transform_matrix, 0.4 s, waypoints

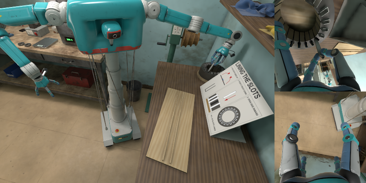R 103 -485 918, -25 2 -97, 87 45 -21, 126, tips 0 -73 123, 72 0 123, 0 72 123, -72 0 123. L 256 739 1055, 14 -44 -89, 90 44 -8, 6, tips 0 11 123, 98 0 107, 0 -8 123, -97 0 107. Base. Camera 933 -71 1605, -67 21 -71, 26 96 3
right matrix: -0.433 0.867 -0.247 0.103 0.892 0.451 0.017 -0.485 0.126 -0.213 -0.969 0.918; gripper: 0.126; thumb: 0.000 -0.073 0.123; index: 0.072 0.000 0.123; middle: 0.000 0.072 0.123; ring: -0.072 0.000 0.123
left matrix: -0.422 0.896 0.142 0.256 0.782 0.438 -0.443 0.739 -0.459 -0.076 -0.885 1.055; gripper: 0.006; thumb: 0.000 0.011 0.123; index: 0.098 0.000 0.107; middle: 0.000 -0.008 0.123; ring: -0.097 0.000 0.107
base: 0.000 0.000 0.000

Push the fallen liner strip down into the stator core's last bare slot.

right matrix: -0.426 0.870 -0.246 0.102 0.897 0.443 0.013 -0.485 0.120 -0.215 -0.969 0.918
left matrix: -0.402 0.901 0.161 0.257 0.787 0.431 -0.442 0.736 -0.468 -0.051 -0.882 1.057; gripper: 0.003
base: 0.001 0.000 -0.001
